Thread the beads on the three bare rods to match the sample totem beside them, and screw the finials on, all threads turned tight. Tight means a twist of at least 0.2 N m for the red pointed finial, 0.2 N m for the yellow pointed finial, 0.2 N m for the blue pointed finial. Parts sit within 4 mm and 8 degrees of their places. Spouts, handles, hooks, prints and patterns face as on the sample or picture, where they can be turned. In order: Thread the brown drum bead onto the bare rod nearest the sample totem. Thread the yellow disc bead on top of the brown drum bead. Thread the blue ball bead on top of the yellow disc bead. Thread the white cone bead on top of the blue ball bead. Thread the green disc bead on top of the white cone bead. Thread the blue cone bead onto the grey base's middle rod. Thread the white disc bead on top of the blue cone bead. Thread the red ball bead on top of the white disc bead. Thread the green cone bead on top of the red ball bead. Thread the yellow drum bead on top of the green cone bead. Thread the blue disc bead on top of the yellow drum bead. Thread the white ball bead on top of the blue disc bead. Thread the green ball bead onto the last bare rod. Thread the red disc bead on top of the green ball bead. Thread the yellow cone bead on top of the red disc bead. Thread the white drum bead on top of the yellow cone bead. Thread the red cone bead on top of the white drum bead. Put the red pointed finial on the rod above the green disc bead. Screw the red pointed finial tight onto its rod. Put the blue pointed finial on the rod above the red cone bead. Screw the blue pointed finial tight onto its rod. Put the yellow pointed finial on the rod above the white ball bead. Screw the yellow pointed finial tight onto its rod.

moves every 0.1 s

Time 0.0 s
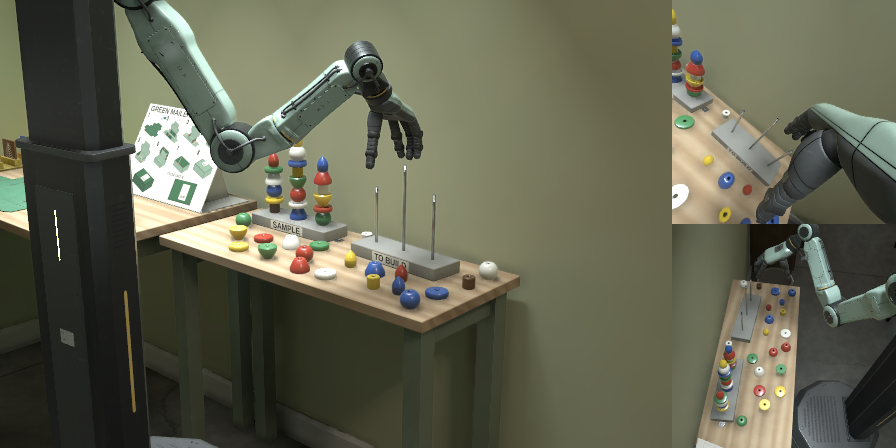C517 R533610758500600500562500579115t519487648i527625649m505626650r484626645e448600742

hold
R500499500
Re503503500
Re505507499
Re507510499
Re509511499
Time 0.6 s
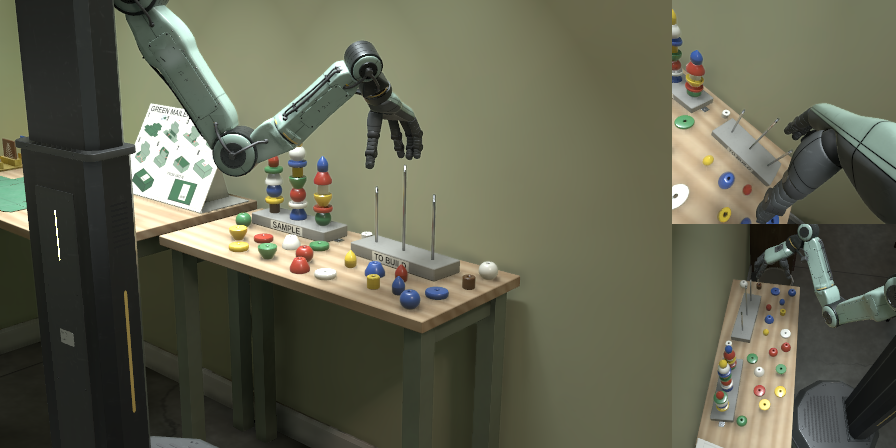C517 R533610758500600500562500579115t519487648i527625649m505626650r484626645e450603742

Re510512498
Re510512498
Re510511498
Re508509499
R500500500e506507499
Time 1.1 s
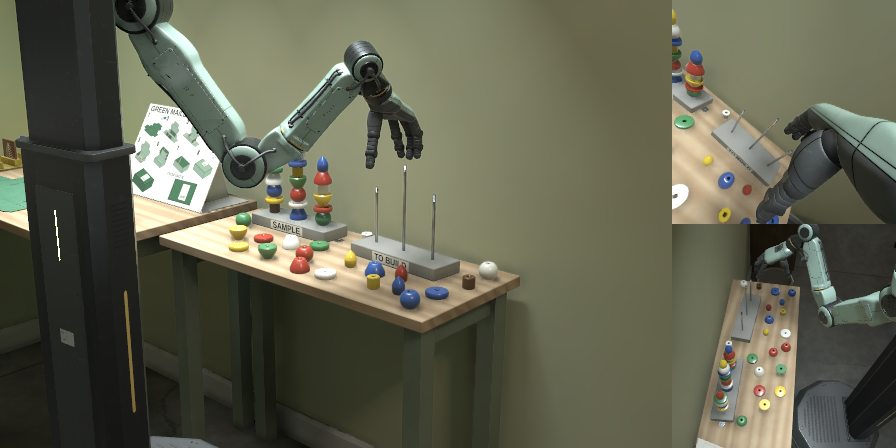C517 R533610758500600500562500579115t519487648i527625649m505626650r484626645e455609741

R500501500e504505499
hold
hold
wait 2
R500500500
Ri499500500m500492500r500498500
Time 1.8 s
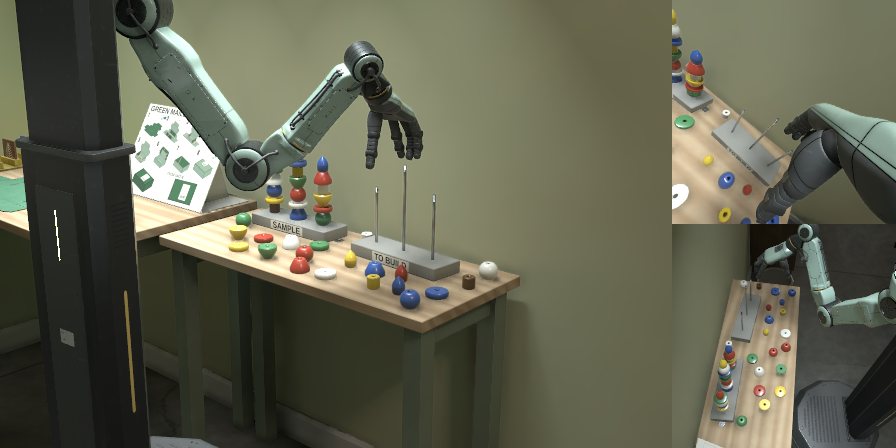C517 R533610758500600500562500579115t519487648i527625649m505626650r484626645e456610741

Ri496500500m500469494r500477500
Ri494500499m501440472r501439484
Ri494500499m502439447r502428449
Rm503463453r502452438
Rr502485454
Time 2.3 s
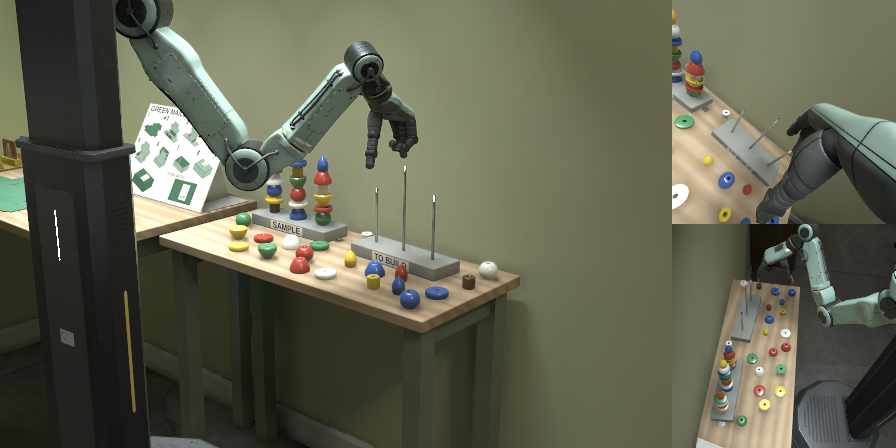C517 R533610758500600500562500579083t519487647i520625648m507554601r486549599e456610741

Rm501497492r501498485
Rm500499494r501500495
Rm500500495
Rt500501500i500496501
R505506498501501500500t500504501i500489502
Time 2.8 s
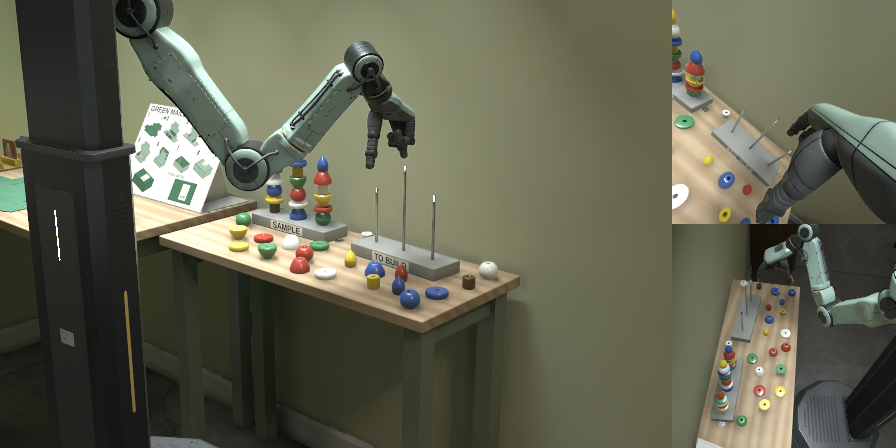C517 R533610758500600500562500579082t520487648i520624648m508552590r487548580e456610741

R512515494501503501500t500507501i500487502
R519523490503508501500t500509501i500487501
R525529488505513501500t500510500i500489500
R526531488507516502500t500510500i500489500
R524529488507517502500t500511500i500490500
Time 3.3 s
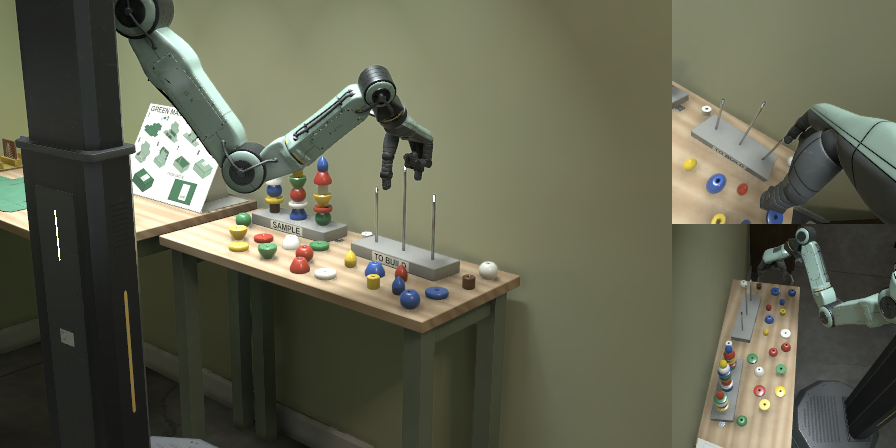C517 R544623754497600508575497566058t520501649i520604650m508552590r487548580e454611739

R522527488506517502500t500511500i500489500
R521525489506517502500t500511500i500496500
R521524490507517501500t500511500i500496500
R520524489507516501500t499500500i500497500
R519524489506516502500t500510499i501485498m500500498r500500498
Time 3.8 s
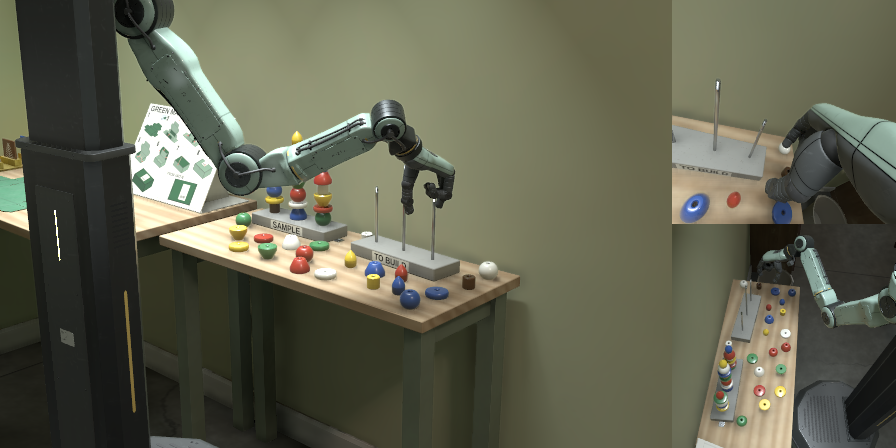C517 R556637748496598522592494540038t520516649i520594650m508552590r487548580e453612737

R520523490506517502500t500501500i499499500m499500500r499500500
R520523490506517501500t500504500i499502500m500500501
R520524490507517501500t500501500m500500501r500500501
R521526490507517502500
R522527489506517502500t500501500
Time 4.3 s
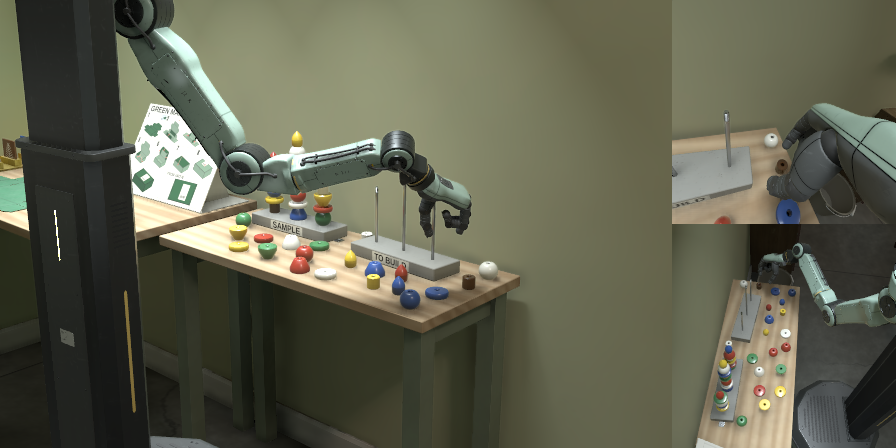C517 R567650743500594535600496509033t519520648i519592650m508552590r487548580e455611736

R523529488506517501500
R525532487506517501500
R522529489505513501500
R516525492503509501500
R510516495
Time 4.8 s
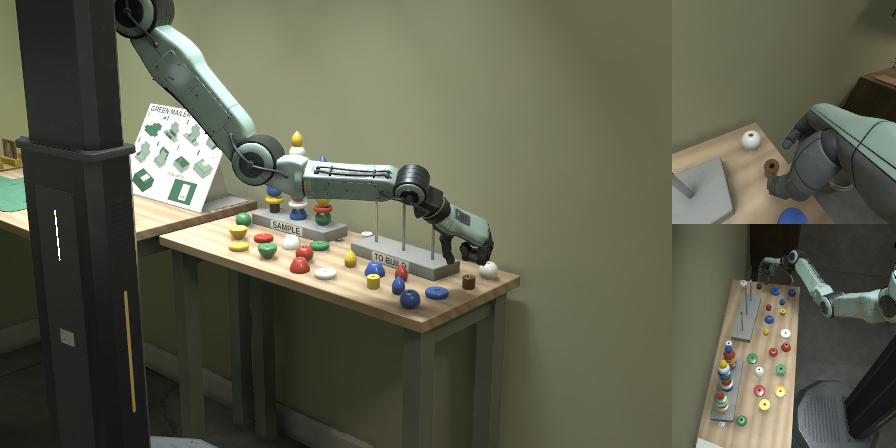C517 R579666737506590544599501484033t519520649i519592650m508552590r487548580e462605734

hold
R500500500499501499500
hold
Rt500501500i500499500
R501505502t500504500i500496500
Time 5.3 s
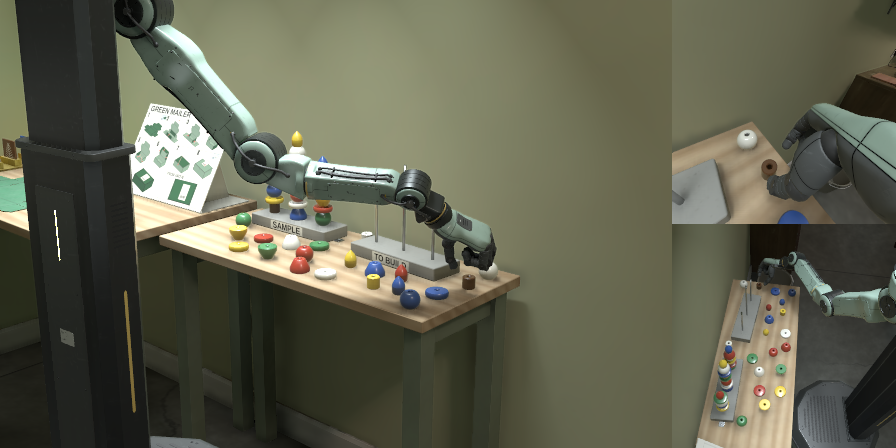C517 R580668737508590543598500482032t519520649i519592650m508552590r487548580e462605734

R502512505t500505500i500495500
R502517508t500505500i500495500
R502519509500501499500t500504500i500495500
R502517508t500504500i500495500
R501513506t500504500i500495500
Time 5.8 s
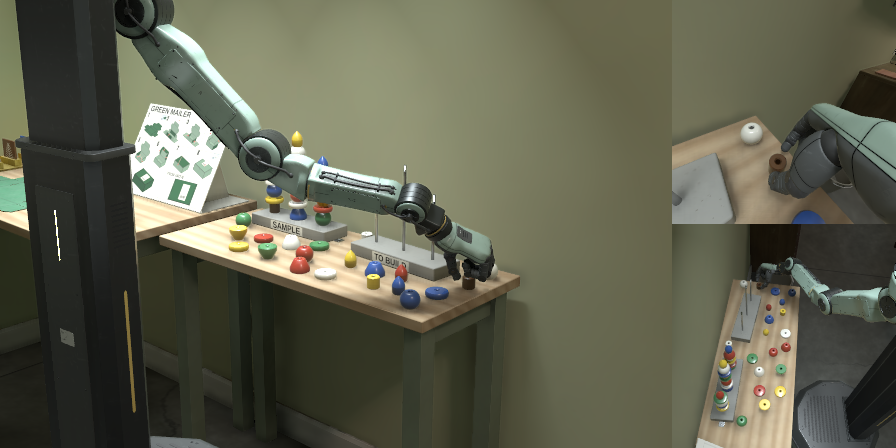C517 R581676741508590543598500482022t519527649i520585650m508552589r487548580e465603735

R500508503t500504500i501495500
R500504501t500504500i501495500
Rt500504500i501495500
R500500500t500504500i500495500
Rt500501500i500498500
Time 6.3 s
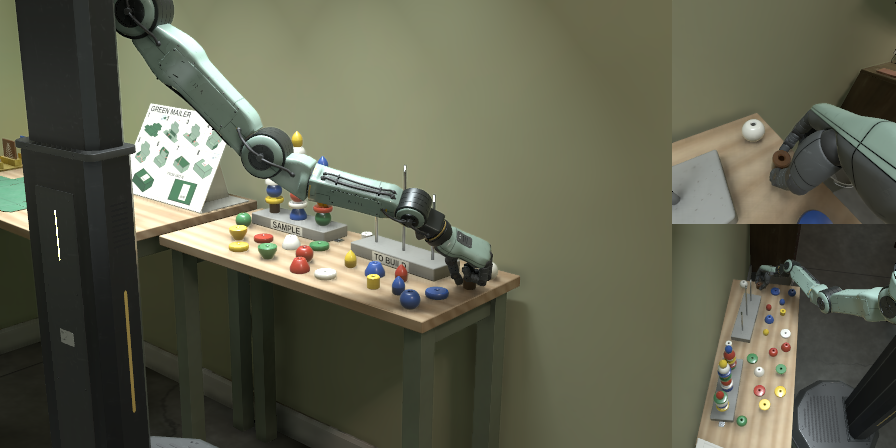C517 R581679741509590543598499481014t520532649i521578650m508552589r487548580e466602735

Rt500505499i500495499m500500499r500500499
Rt501512497i502489497m500500496r500500497
R498492502t501518495i502483494r500500496
R494480504m500500496r500500496
R489474507t502518495i503482494m500500496r500500496
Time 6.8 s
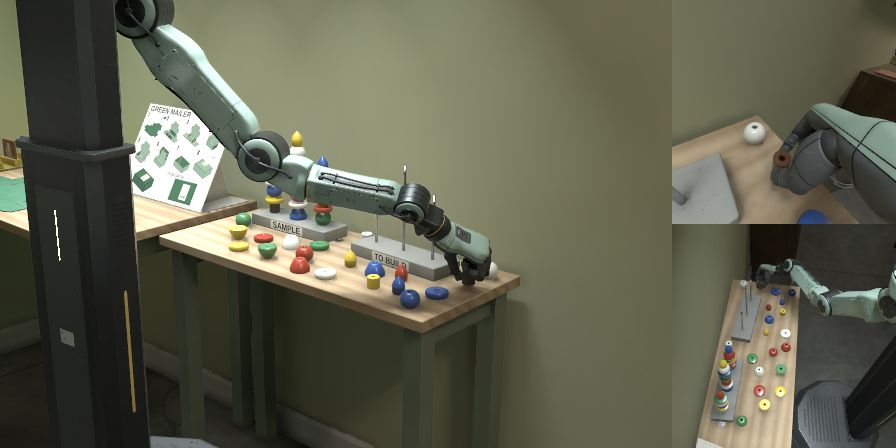C517 R580675742509590543598499481012t519533648i521576650m508552585r487548576e462605736

R483475511500501500500i503483495m500500496r500500497
R480477513m500500496r500500497
R478478515m500500496r500501497
R474477518501501501500
R470477521501502501500m500500497r500501497
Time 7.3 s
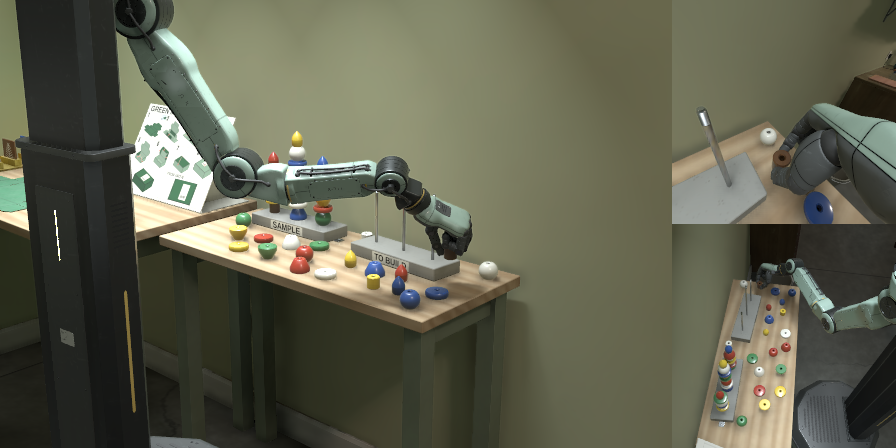C517 R569662749510590543598499479011t519534648i521577650m508553579r487549571e448616742

R466476525500502500500
R463476528500502500500m500501498r500501498
R462477531
R462478532501502501500t503517496m500501498r500502499
R463478533501502501500
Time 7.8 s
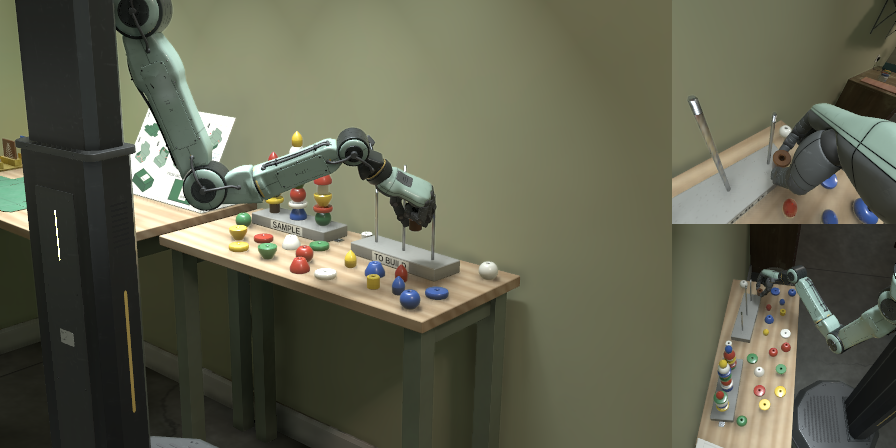C517 R549648765512590542597499474012t519534648i521577650m508554576r487551568e429624748

R464478535500502501500
R466478538500502501500
R468479540501501501500
R473479542501501501500
R480478543
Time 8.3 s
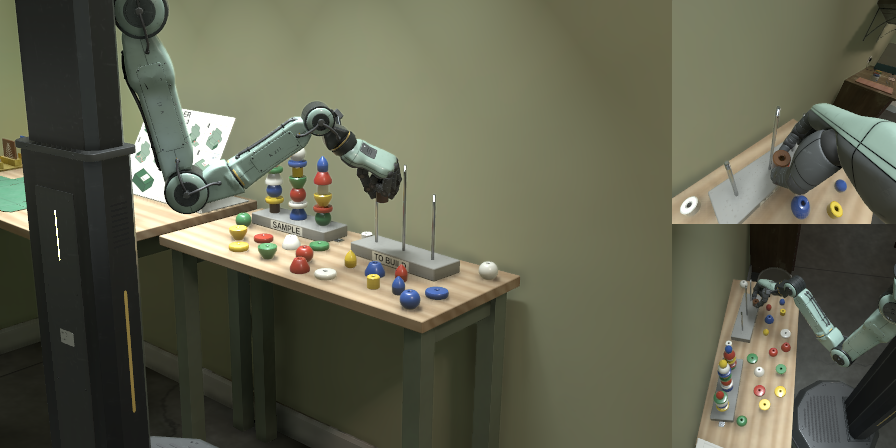C517 R531636785514590541595499470012t519534649i521577650m508554575r487552568e418627753

R489481539500500501500
R498486531
R502492518501500500500
hold
hold
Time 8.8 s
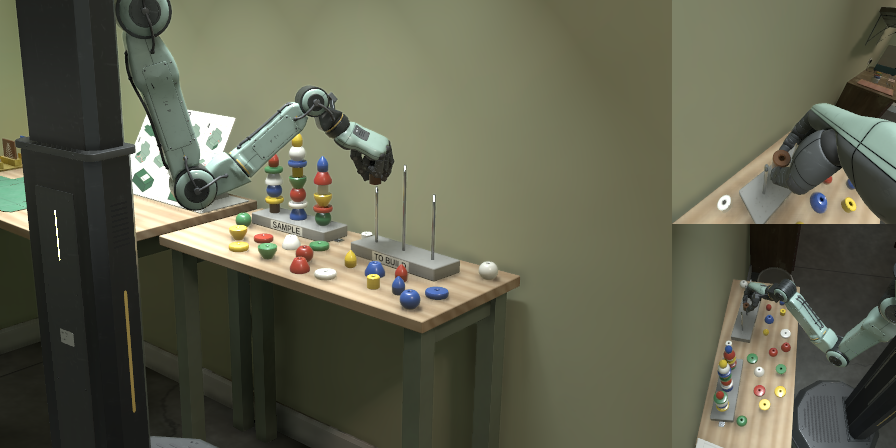C517 R529630798514590541595499469012t519534649i521577650m508554575r487552568e421626757

hold
R501500505
R502501510
R503502512
R503502512
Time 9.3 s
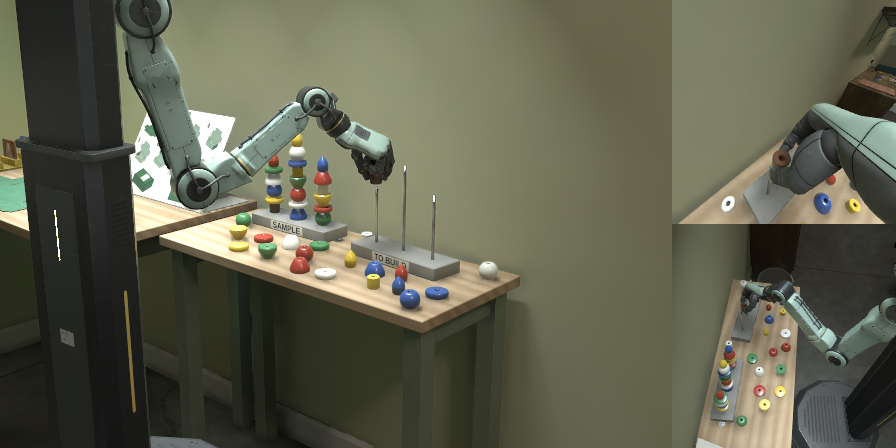C517 R529631802514590542595500469012t520534649i521577650m508554575r487552568e422626758

R502503509
R501505505
R500506502t503518495
R499506500
R499507500
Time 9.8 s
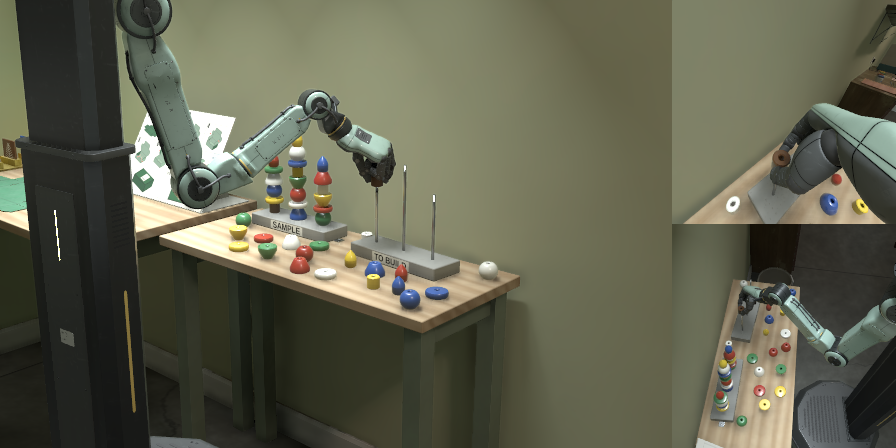C517 R530633804514590542595500469012t520534649i521577650m508554575r487552568e422626759

R500509500
R500516500
R500526500
R500538500
R500546500
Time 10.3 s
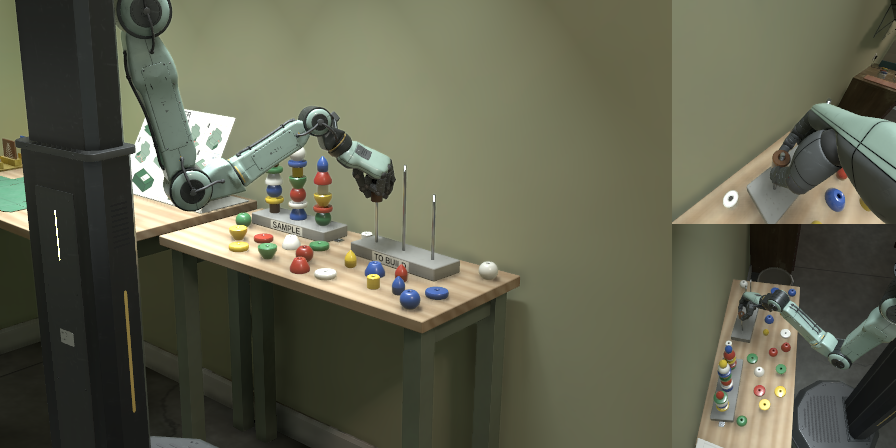C517 R530646804514590542595500469012t520534649i521577650m508554575r487552568e417627757

R500549500
R500548500
R500540500
R499530500
R499516500
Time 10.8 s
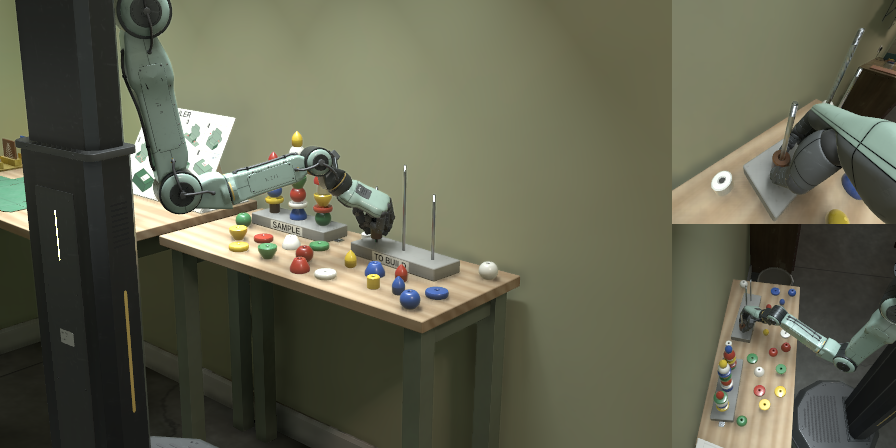C517 R530669804514590542595500469012t520534649i521577650m508554575r487552568e412628755

R500505500
hold
hold
R500500500500499500500t502513497i502487497
R500500500500498500500t500505499i500496499
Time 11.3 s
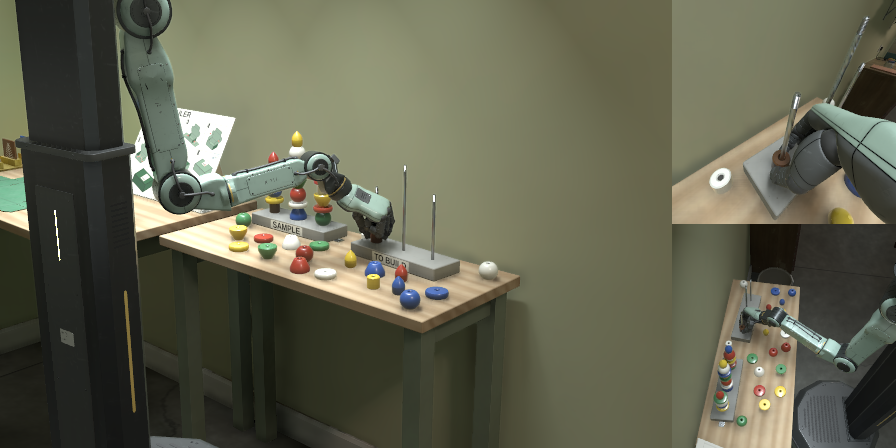C517 R530670804514590542595499470012t520534649i521577650m508554575r487552568e412628755

R500500500500497500500t500499500i500501500
hold
R500500499500498500500t500499500
R500499498500497500500i500501500
R497497490t500497500i499503500
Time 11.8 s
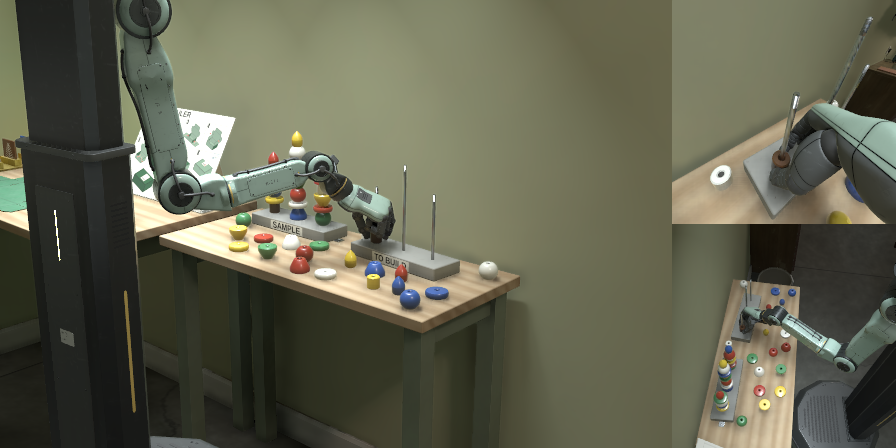C517 R530670804512590542597499474015t520531649i521579650m508554575r487552568e412628755

R493494483t500493500i499507500m500499504r500499503
R486489481500497501500t500491500i499510500m500499507r500499506
R479485484500493501500t500490500i499511500m500501508r500499506
R472486491501488501500t500490500i500511500m500500507r500499506
R467489497502483501500t500489500i500511500m500500507r500498505
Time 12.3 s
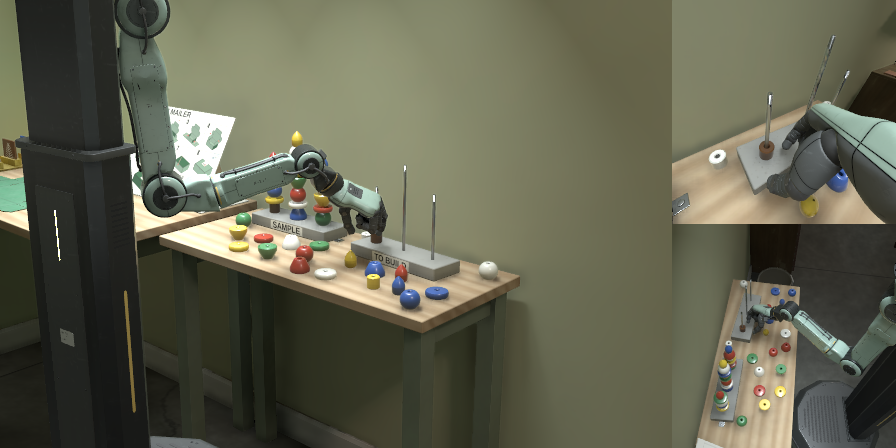C517 R520664796506590544599500485034t520520649i520593650m508554584r487550575e404628751

R466492501502481501500t500489500i500511500m500499505r500498505
R468494503502481502500
R471495505503482502500m500500501
R473497506503482502500m500500501
R474498507502481502500
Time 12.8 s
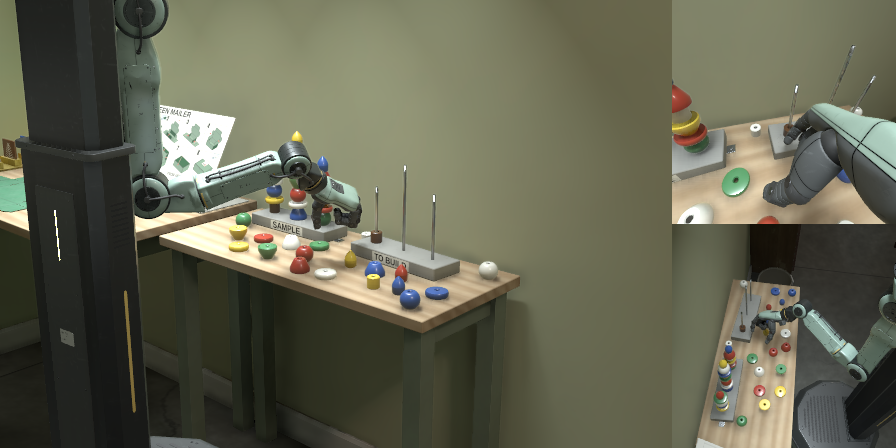C517 R503661798489588547598502519050t520509649i520603650m508553589r487548580e396629750

R474498507502481502500
R474499507502481502500
R475499508502481502500
R475499508502481503500
R476500508502481503500
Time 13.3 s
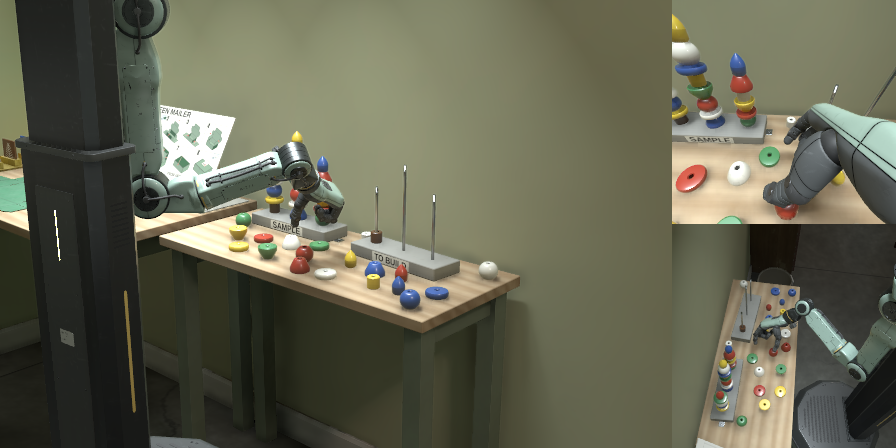C517 R487660802470586542585504552050t520509649i520603650m508553590r487548580e397629750

R476501508502482502500
R475501509502482502500
R475501510502481502500
R475501510502481502500
R474502510502482502500
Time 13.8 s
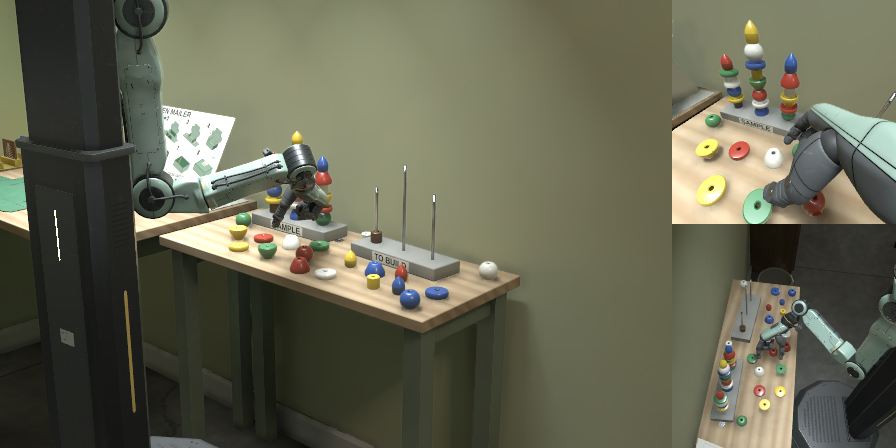C517 R473660806455584532562503579050t520509649i520603650m508553590r487548580e399629750

R473503511502482502500
R471503512502481503500
R469504512502481502500
R467507513502482502500
R467511513502483502500
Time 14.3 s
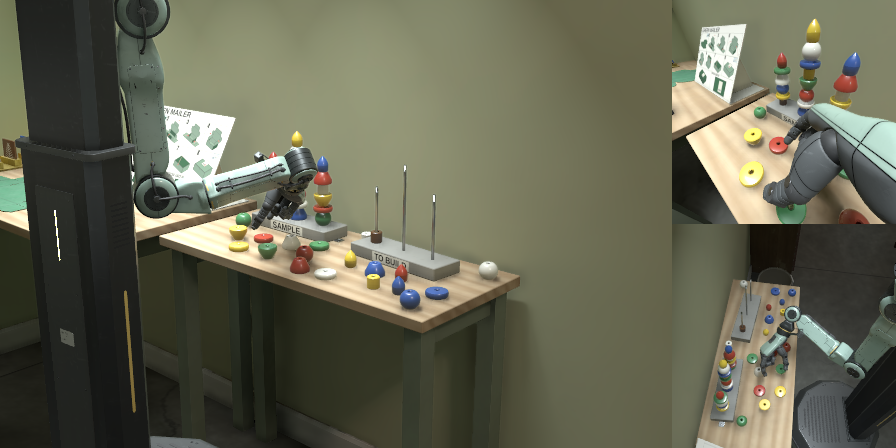C517 R456662812444581517531502595050t520509649i520603650m508553590r487548580e400629750

R473515511502488501500
R481516508501493501500
R490511504
hold
hold
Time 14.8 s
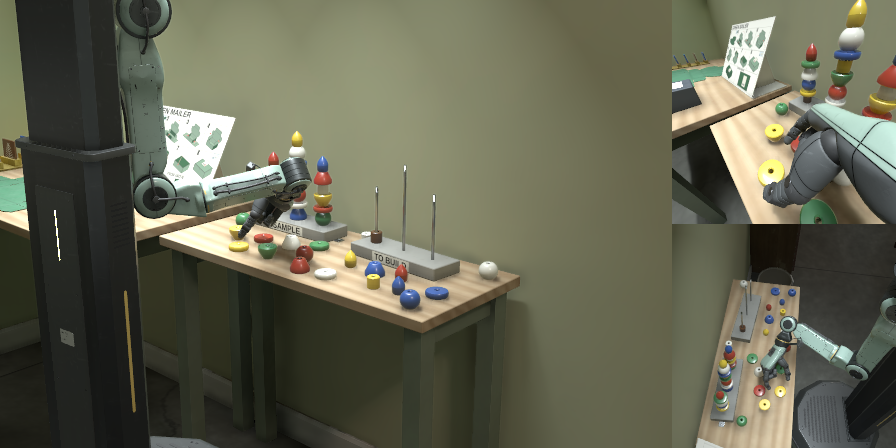C517 R447668816441580510518500598050t520509649i520603650m508553590r487548580e398629750

hold
R497507501t500502500i500499500
R493516502t500505500i500496500
R490521502
R490521502t500504500i500496500
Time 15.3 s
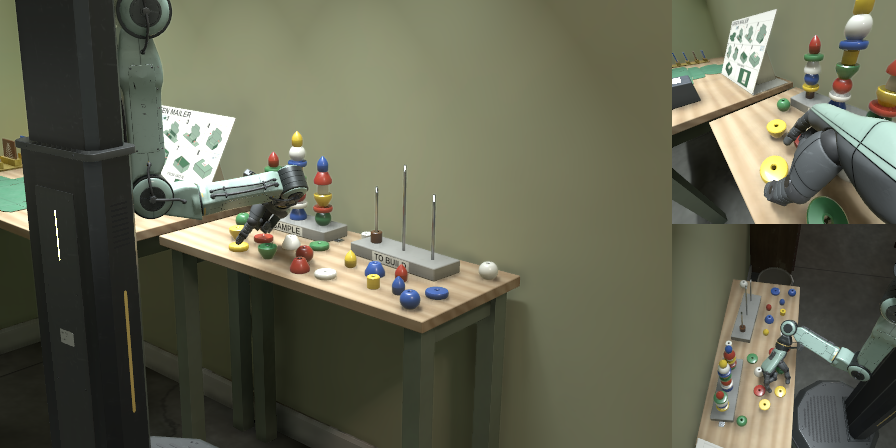C517 R444674816441580510518500598045t520512649i520600650m508553590r487548580e396629749

R491517501t500504500i500496500
R494512501t500504500i500496500
R497508500t500504500i500495500
R499504500t500504500i500495500
Rt500504500i500495500
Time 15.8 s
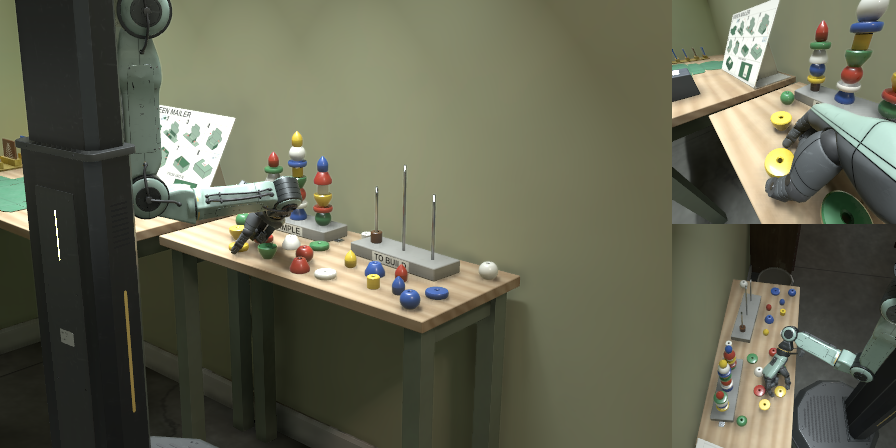C517 R441680817441580511518500598037t520517649i520594650m508553590r487548580e394628748

Rt499504500i500495500
Rt499504500i500494500
Rt499504500i500494500
Rt499505500i500494500
Rt499501499i500498499
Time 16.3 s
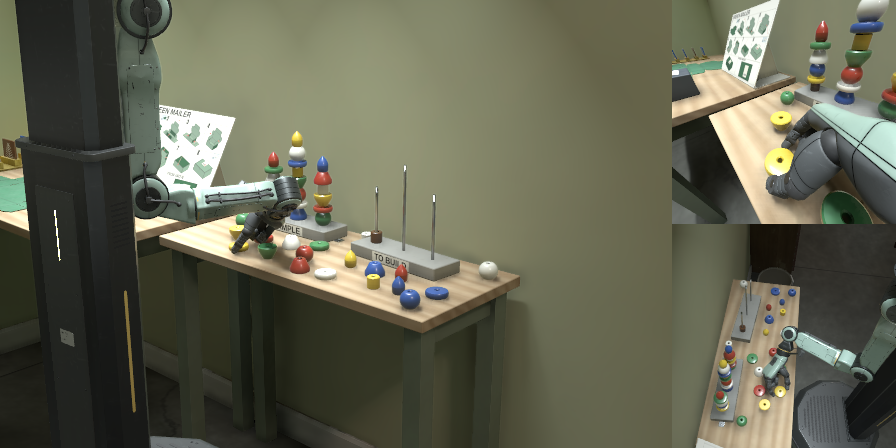C517 R441680817441580511518500598031t521520649i520589651m508553590r487548580e394628748

R500499500t499507499i500492499m500500499r500500499
R503490499500501500500t500514498i501486497m500499496r500500496
R509479496500504500500t501519497i502482496
R519473492500510500500m500500496r500500496
R528471488500515500500t502520496i502482496m500500496r500500497
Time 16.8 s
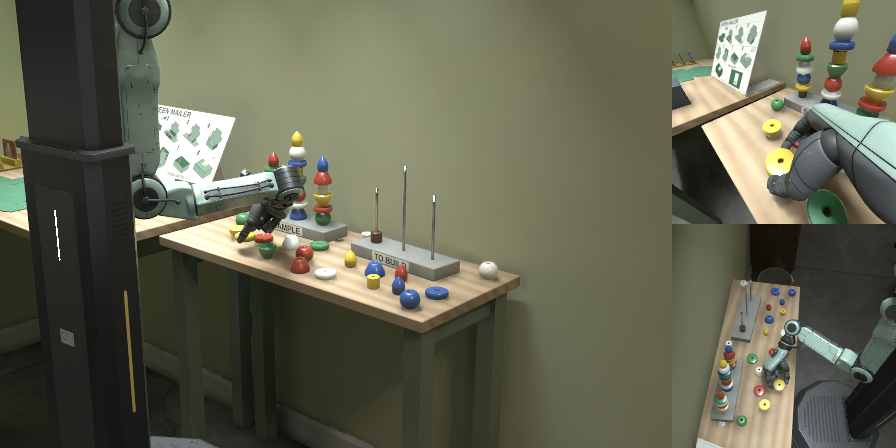C517 R447671814443580517529500596029t519521649i520587650m508552585r487548575e394628748

R531474487500517500500m500500496r500500497
R531479487500517501500t502519497m500500496r500500497
R529483488500517501500m500500496r500501497
R528485489500518500500
R527486489500518499500m500500497r500501497
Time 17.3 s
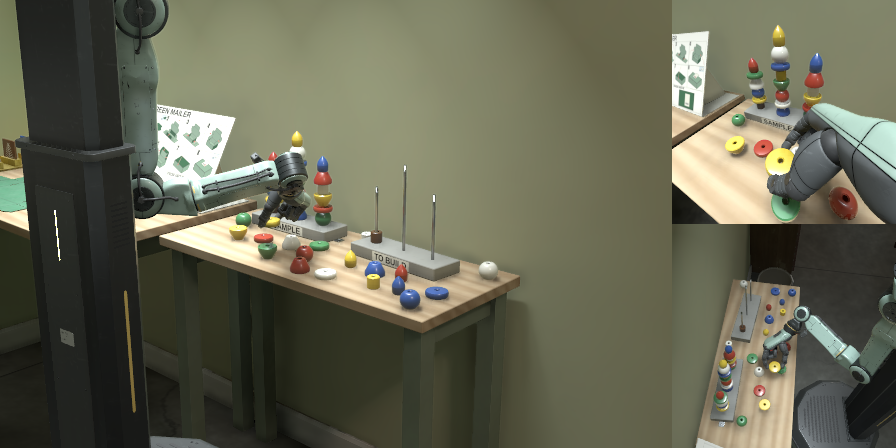C517 R464660808451580536559500581029t519521649i519587650m508552579r487549571e393628749

R527487489500518500500
R526488489500518500500m500501498r500501498
R525488490500517500500
R524489491499517500500m500502499r500502499
R525489491499518499500
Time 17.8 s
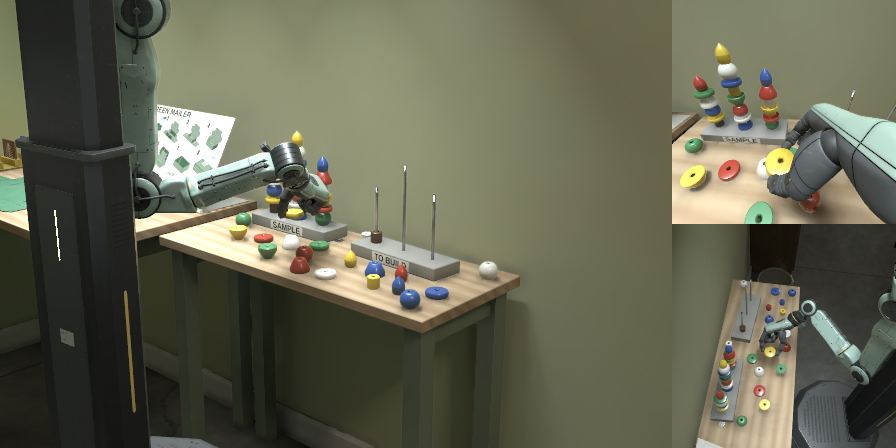C517 R479654803466580550583500556030t519521649i519587650m508554576r487551568e392628749

R525489490500518499500
R525489491500518500500
R525489491500518500500
R525489492500518500500
R526489492500518499500
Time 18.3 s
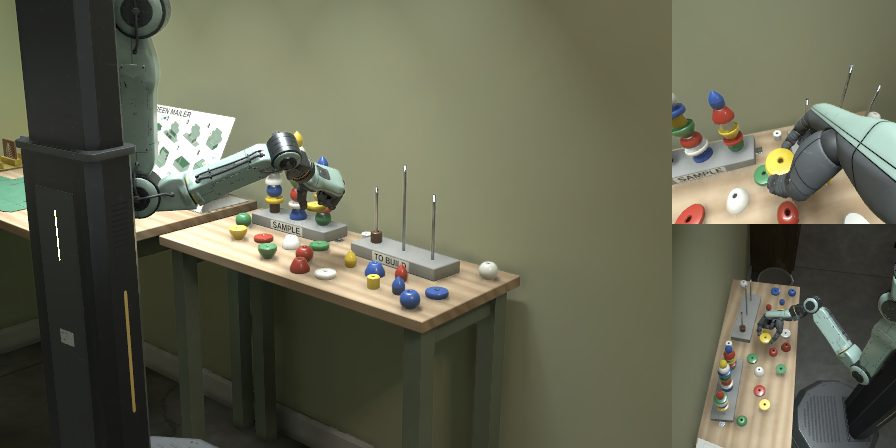C517 R494647798484580559597500525030t519521649i519587650m508554576r487552568e392628750

R527489492500518499500
R527489492500518500500
R528488493499518500500
R531486493499518499500
R533485493500518499500
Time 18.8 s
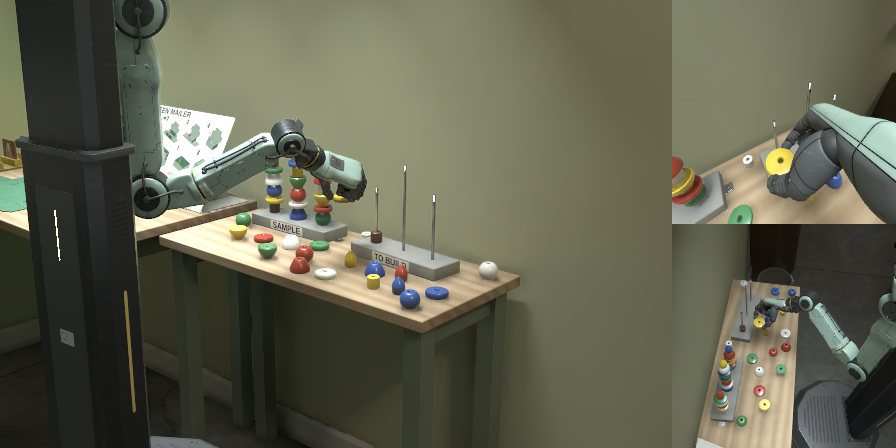C517 R511641794505580560600500491030t519521649i519587650m508554576r487552568e397629750

R535483495500517500500
R535481497500516500500
R529481502499512500500
R520483506499507499500
R510489505
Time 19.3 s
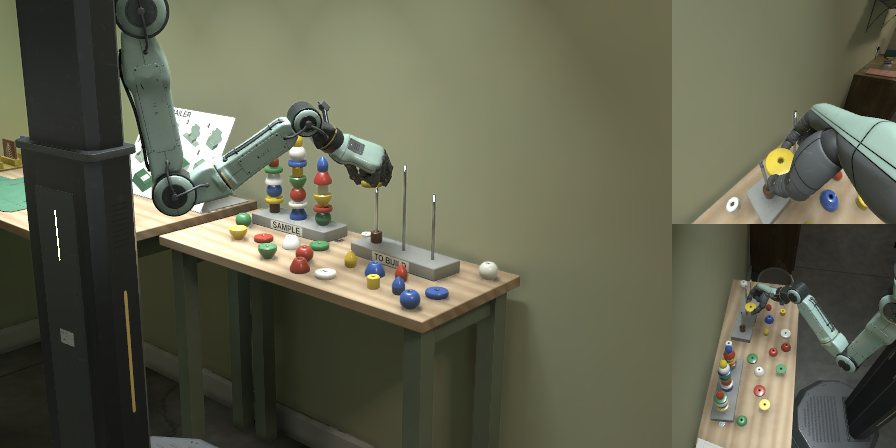C517 R527631794518580557595500470030t519521649i519587650m508554576r487552568e410628752

hold
R500500499500500500500
hold
R500500500
hold
R501500504
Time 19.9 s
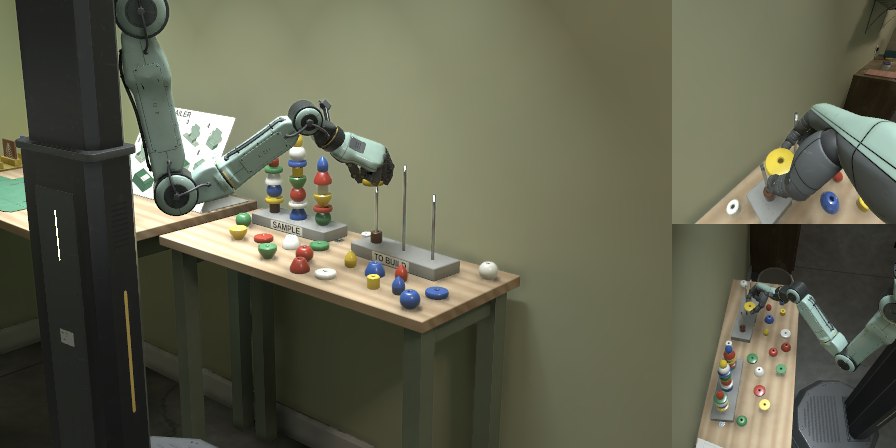C517 R527631794519580557595500470030t519521649i519587650m508554576r487552568e412628752

R503500512501500501500t503519497
R505500518
R506501520500500501500
R505503516500500501500
R503504510
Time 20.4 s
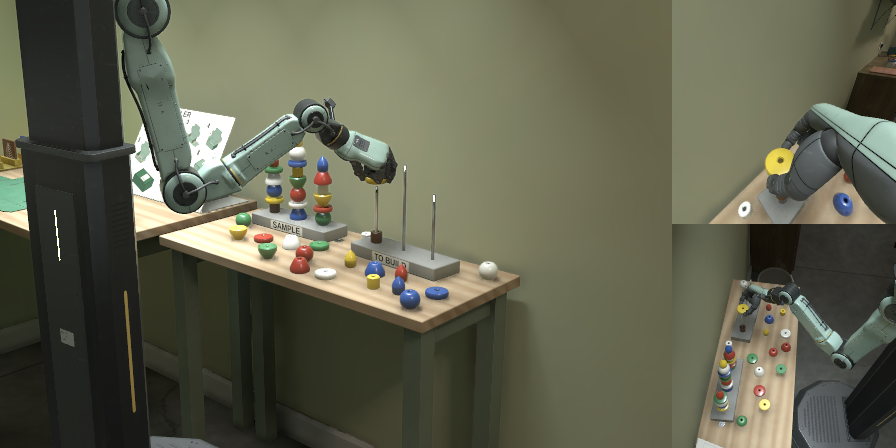C517 R530632803517580558595502469030t520521649i519587650m508554576r487552568e416627755

R502504504
R500505501
R500507500
R500507500
R500511500
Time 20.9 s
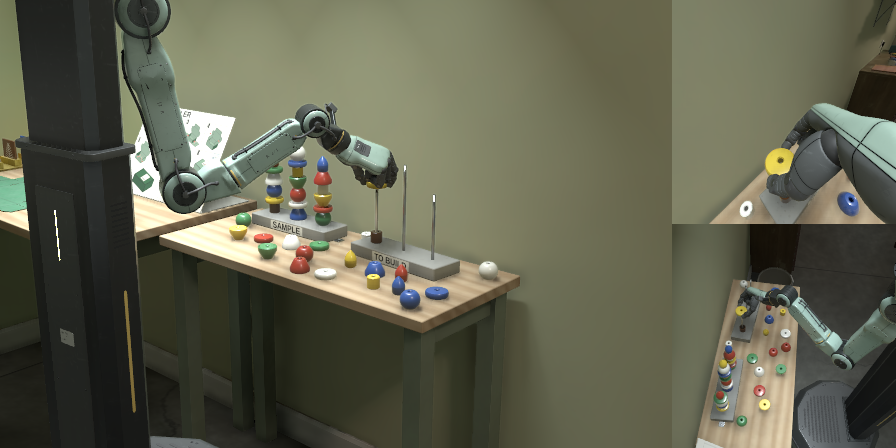C517 R530636804517580558595502470030t520521649i519587650m508554576r487552568e415627755

R499517500
R499525500
R500534500
R500539500
R500540500
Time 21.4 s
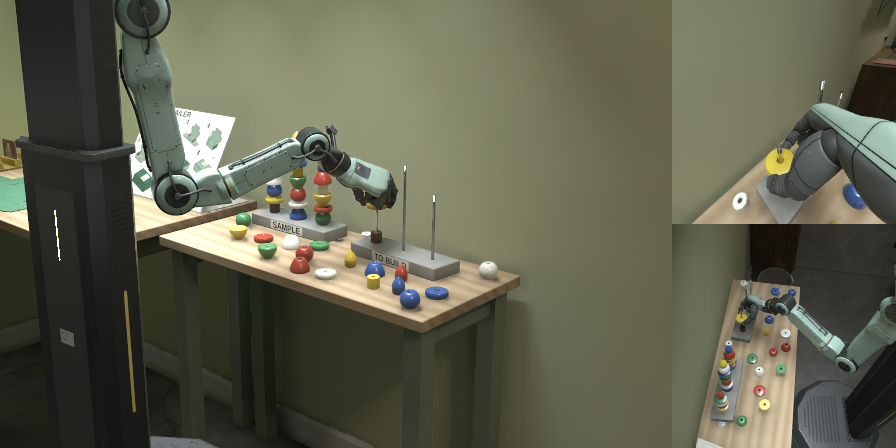C517 R530651804517580558595502470030t520521649i519587650m508554576r487552568e410628753

R500536500
R500527499
R499517499
R499507500
hold
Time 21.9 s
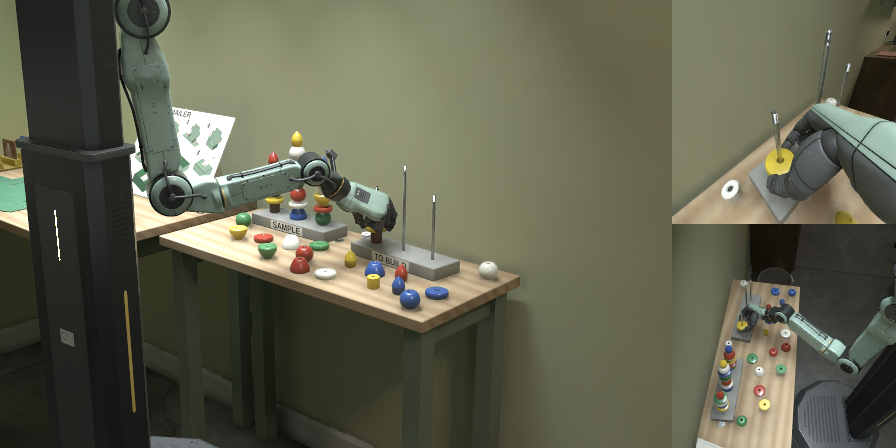C517 R530664804517580558595502470030t520521649i519587650m508554576r487552568e408628753

hold
hold
hold
R500500500500501500500t501510499i501491499
R500500500500502500500t500501500i500499500
R499500500500503500500t500499500i500501500
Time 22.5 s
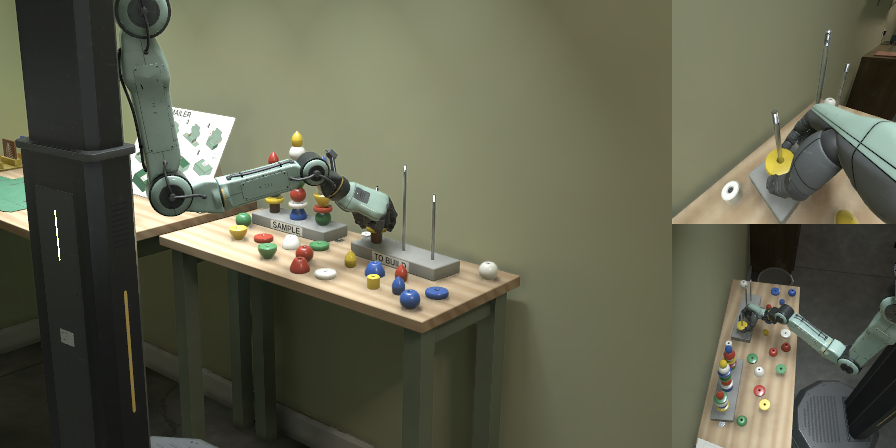C517 R530664804518580558595502468032t520520649i519588650m508554576r487552568e408628753

R499499500500503500500
R499500500500502500500t500499500i500501500
R499499498500502500500
R497497490t500495500i500505500m500500501r500500501
R494494480t500493500i500509500m500499506r500498505
